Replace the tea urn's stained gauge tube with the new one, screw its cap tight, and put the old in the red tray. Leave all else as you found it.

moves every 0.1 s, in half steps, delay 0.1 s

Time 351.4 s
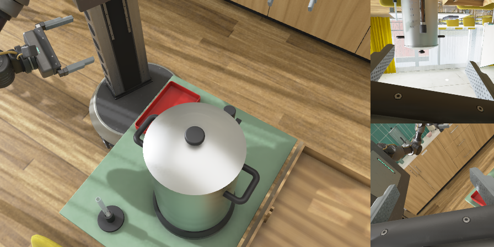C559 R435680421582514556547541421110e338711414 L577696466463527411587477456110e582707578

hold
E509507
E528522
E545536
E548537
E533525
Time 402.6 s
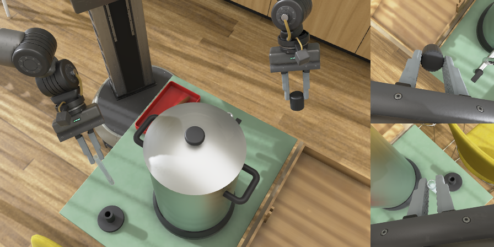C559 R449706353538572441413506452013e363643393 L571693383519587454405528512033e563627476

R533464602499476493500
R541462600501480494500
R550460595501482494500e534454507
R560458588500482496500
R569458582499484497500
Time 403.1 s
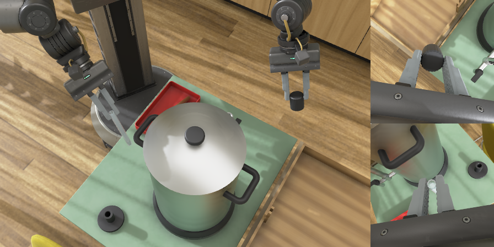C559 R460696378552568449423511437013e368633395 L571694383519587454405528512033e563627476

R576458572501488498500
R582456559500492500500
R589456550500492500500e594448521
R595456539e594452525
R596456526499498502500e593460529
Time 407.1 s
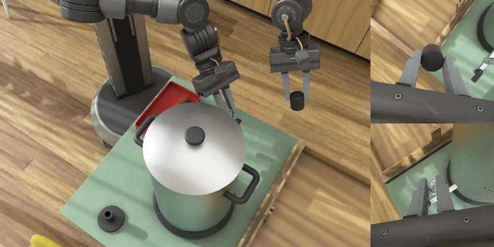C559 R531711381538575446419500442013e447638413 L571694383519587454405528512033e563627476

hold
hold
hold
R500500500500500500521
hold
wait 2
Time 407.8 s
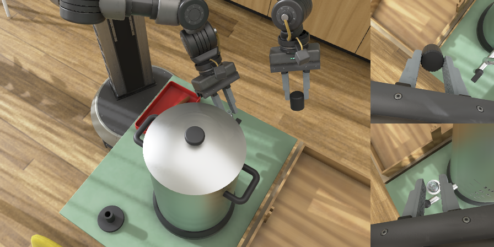C559 R531711381539575446419500442034e447639412 L571694383519587454405528512033e563627476

R500500500
hold
R495488506
R487468518
R477446529499498497500 L484500501504504502500
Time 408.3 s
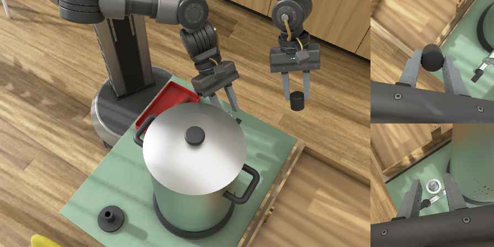C559 R530709383539575446419500442034e446637412 L571694383519587454405527512033e563627476

R468430540498492495500 L454500504508510506500
R455424543496488494500 L422500500516514512500
R444424542495484493500e427436485 L398500495523514518500
R434430537496482494500e417438484 L384500491527510517500
R424438528501482498500e408446483 L384502493528504516500
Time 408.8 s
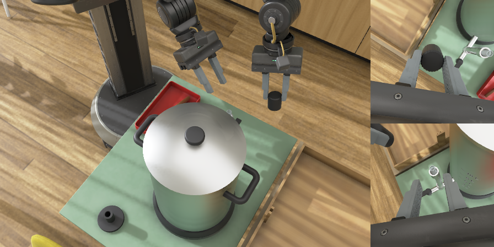C559 R518690393549570448426502433034e430622409 L551694383505594466404514525033e552626468

R416444522504484502500 L391502496528498516500
R412448513507488508500 L409506501525492512500
R412450504509490513500 L433514501520492510500
R416452495512492517500 L462526502511494505500
R427460490512494517500 L482534500505496503500
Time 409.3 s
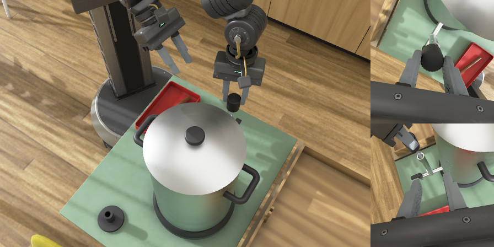C559 R496677396549576458433501425034e406612406 L530697382497599485402500522033e531630456

R446468487510498516500 L496542500
R465478490507500512500 L502542501
R485488495 L502536501
L500526500
L500520500
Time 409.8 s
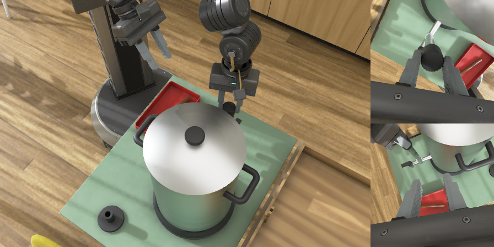C559 R488672394543582462434500425034e399609407 L529706383496599486402499521033e534634455

L500514500
hold
hold
hold
hold
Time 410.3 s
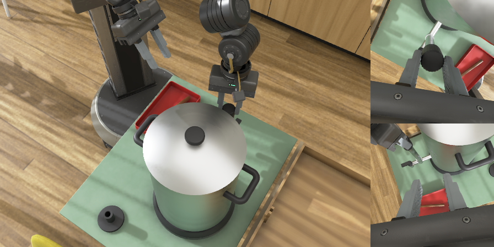C559 R487672394543582462434500425034e399609407 L529707382497599485402500521033e535635455

hold
R501502498
R502502496
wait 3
L502510501502530501500e499494502
L502510501502560501500
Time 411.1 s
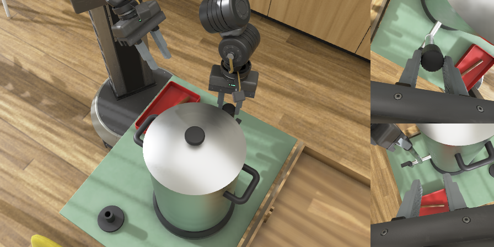C559 R487672394543582462434500425034e399610407 L529707383496599486404500528033e535635455

L500510500500576500500
L498508499500578500500
L497502501501580498500
L497502501497584496500
R500500500 L497502501491594491500
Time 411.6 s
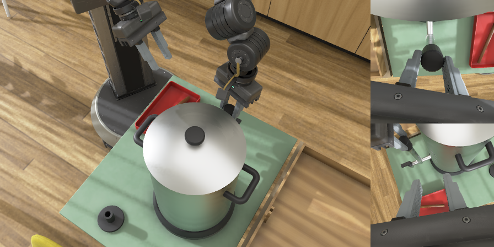C559 R488672394543582462434500425034e399610407 L530708383488599491438500579033e533634455

L497502501486604487500e504488506
L497502501485610484500e505494504
L497500501484610483500e507494503
L497500501485612484500e512494508
L498500499486612487500e510502503
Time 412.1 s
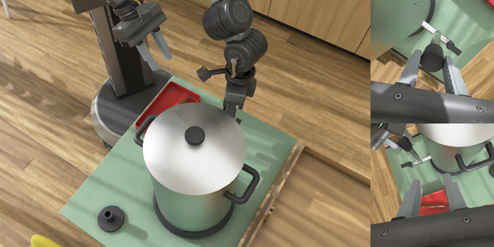C559 R488672393543582462434500425034e399610407 L530708383493599491536512593034e531631455

R499498502 L498500499489612490500e510502503
L498500499489612490500e506500501
L498500499490610489500
L498500499490610489500e505494504
L498500499490610489500e505500503
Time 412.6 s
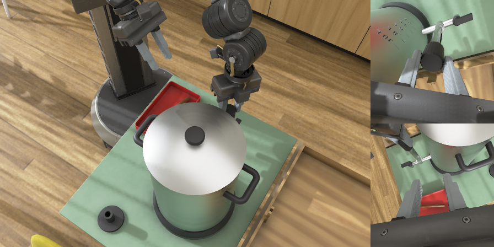C559 R488672394543582462434500425034e399610407 L530708383493599489598509519033e532631456

L498500499490610489500e506502501
L500500500491610487500e502498501
L500500500491610487500e501500498
L498498499491610487500e502500501
L498498499491610487500e502500501
